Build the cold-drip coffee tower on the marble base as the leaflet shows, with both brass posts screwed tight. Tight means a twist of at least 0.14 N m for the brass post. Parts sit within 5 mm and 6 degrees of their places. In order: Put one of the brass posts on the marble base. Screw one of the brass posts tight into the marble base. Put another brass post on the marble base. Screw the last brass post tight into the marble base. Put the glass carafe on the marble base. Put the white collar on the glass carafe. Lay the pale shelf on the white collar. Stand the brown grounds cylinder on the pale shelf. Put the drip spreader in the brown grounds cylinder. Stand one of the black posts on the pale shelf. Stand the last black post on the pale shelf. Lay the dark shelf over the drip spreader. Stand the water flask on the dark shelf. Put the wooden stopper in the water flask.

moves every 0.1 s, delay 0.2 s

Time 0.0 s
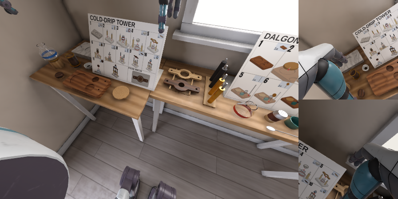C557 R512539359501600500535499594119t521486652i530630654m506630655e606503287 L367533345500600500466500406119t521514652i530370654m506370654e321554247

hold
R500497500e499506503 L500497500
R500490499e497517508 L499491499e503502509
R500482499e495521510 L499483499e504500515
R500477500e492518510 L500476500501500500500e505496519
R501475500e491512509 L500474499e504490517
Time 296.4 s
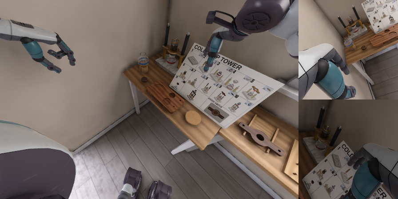C557 R567577347499600502536499593095t521501653i530615655m505616654e647531247 L406571336501600500435501424022t521471654i522413655m509445593e328579246

R532511454499507499500
R532511454499507499500e517505447
R532511453499507500500e514503444
R532511454499507500500
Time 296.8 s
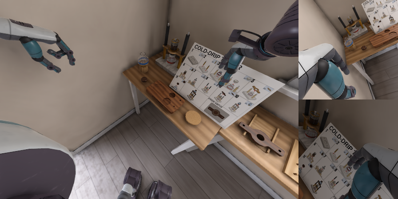C557 R580581328500600501545499590095t521501653i530615655m505616654e655533226 L406570336501600500435501424022t521471654i522413655m509445593e328579246

R532510454499506500500
R533511455498506500500
R535511456498506500500
R538511458499507500500
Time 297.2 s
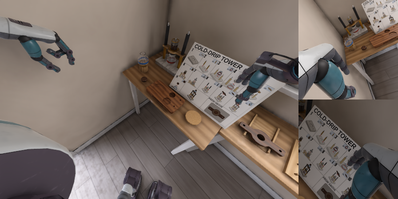C557 R593585309499600501552500585095t521501653i530615655m505616654e658536201 L406570336501600500435501424022t521471654i522413655m509445593e328579246

R540510460500507499500
R542511463499507499500
R544510467499508500500
R547512472499509500500
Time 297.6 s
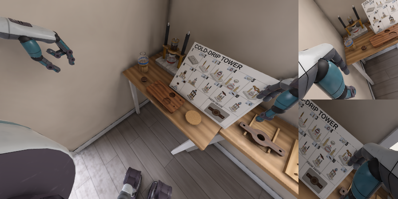C557 R609589292500600500560500580095t521501653i530615655m505616654e657538174 L406570336501600500435501424022t521471654i522413655m509445593e328579247

R548516476500509500500
R543527481500509500500
R537537485500509500500e492504478 Le500499501
R526545490500508499500
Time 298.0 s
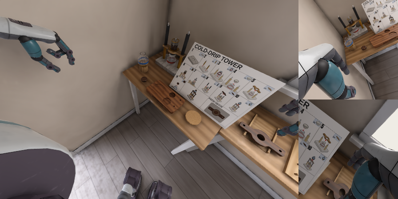C557 R628596282499600500570501571095t521501653i530615655m505616654e651537155 L406570336501600500435501424022t521471654i522413655m509445593e328579247

R518548494500506499500
R509547496
R505541498
R502532499
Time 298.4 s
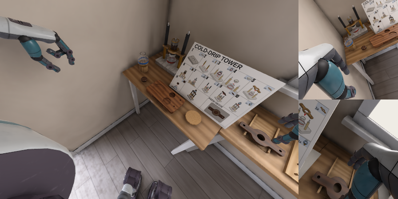C557 R636615278499600499576501565095t521501653i530616655m505616654e650539152 L406570336501600500435500424022t521471654i522413655m509445593e327579247

R501524500
R500516500
R499510500
hold
